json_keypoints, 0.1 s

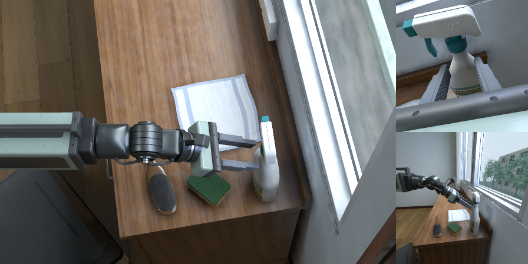R 621 -470 190, 68 -47 -56, -57 -82 -1, 44. Camera 261 -862 1557, 21 34 -92, 77 -64 -7
{"arm": {"points": [538.9, -413.8, 257.6, 638.9, -444.3, 190.7, 602.5, -496.5, 190.3]}}

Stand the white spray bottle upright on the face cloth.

{"arm": {"points": [546.3, -418.7, 260.8, 647.7, -450.0, 196.4, 611.3, -502.1, 195.8]}}
